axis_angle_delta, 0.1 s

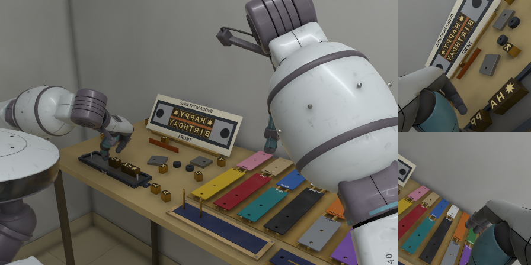R 651 -320 287, 0 0 -100, 100 0 0, 119, tips 21 -14 152, 30 130 154, 6 130 155. L 677 279 52, 5 46 -89, -99 -8 -9, 17, tips 21 -32 153, 23 -84 155, 9 -54 85. Base. Camera 25 -616 562, 71 59 -38, 64 -77 1

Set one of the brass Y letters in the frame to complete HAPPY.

left position: 0.0 -1.0 2.0; rotation: -0.33 0.04 -0.94 4.8; gripper: 1.7; thumb: 0.0 0.0 0.0; index: 0.0 0.0 0.0; middle: -0.1 0.0 0.7
base: 0.0 0.0 0.0
